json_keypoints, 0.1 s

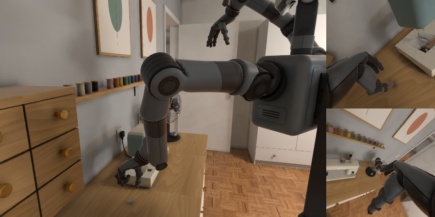R 438 -4 681, 0 0 -100, 100 0 0, 96, tips 17 -13 122, 29 106 124, 6 107 125, -18 107 121. L 406 497 94, 2 3 -100, -75 -66 -4, 41, tips 17 -18 123, 26 -75 125, 6 -76 125, -13 -40 67. Camera -319 765 585, 84 -50 -22, -51 -86 -1
{"right": {"points": [438.0, -4.4, 801.3, 380.2, -4.2, 681.2, 496.2, -4.3, 681.3], "thumb": [16.8, -12.7, 121.9], "index": [29.1, 105.9, 123.5], "middle": [5.6, 107.0, 124.6], "ring": [-18.0, 106.8, 121.1]}, "left": {"points": [403.1, 492.9, 213.6, 382.7, 476.9, 92.5, 428.8, 517.1, 94.9], "thumb": [16.9, -17.8, 123.4], "index": [26.1, -75.2, 124.9], "middle": [5.6, -75.8, 124.6], "ring": [-13.1, -40.1, 66.5]}}

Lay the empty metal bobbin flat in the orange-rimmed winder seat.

{"right": {"points": [438.1, -4.8, 801.2, 380.1, -4.7, 681.2, 496.1, -4.8, 681.3]}, "left": {"points": [401.6, 493.7, 181.7, 381.4, 478.0, 60.5, 427.5, 518.4, 63.2], "thumb": [17.0, -17.7, 123.4], "index": [25.6, -75.3, 124.9], "middle": [5.6, -76.0, 124.5], "ring": [-13.2, -40.1, 66.6]}}
